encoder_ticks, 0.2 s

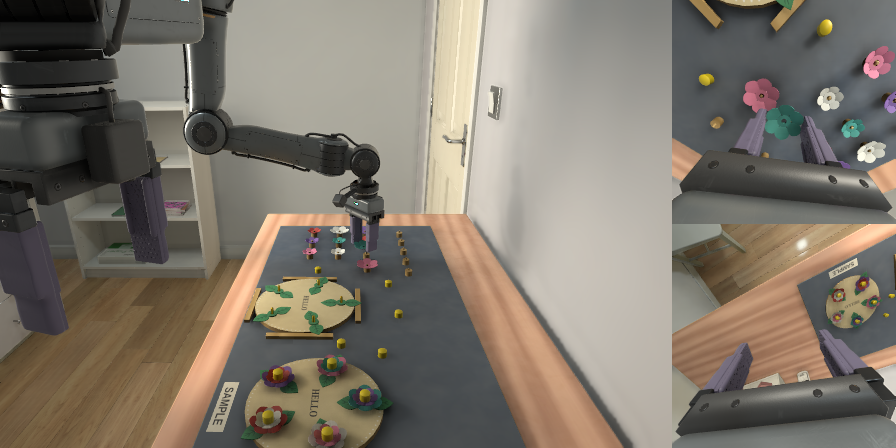R joints -24 102 9 126 -71 0 130, 326 -430 374, 0 0 -100, 0 100 0, 94. L joints -12 -3 19 95 -5 -83 38, 336 345 71, 0 0 -100, -79 61 0, 49. Torso joints 747. Base. Camera 580 -662 530, -28 89 -37, 96 29 -1
1777,3209,2153,3483,1235,2050,3524,94,1913,2009,2260,3130,1992,1107,2484,49,747,0,0,2048

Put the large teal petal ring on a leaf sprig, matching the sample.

1777,3209,2153,3483,1235,2050,3523,94,1888,2021,2165,3151,2028,1107,2526,48,747,0,0,2048
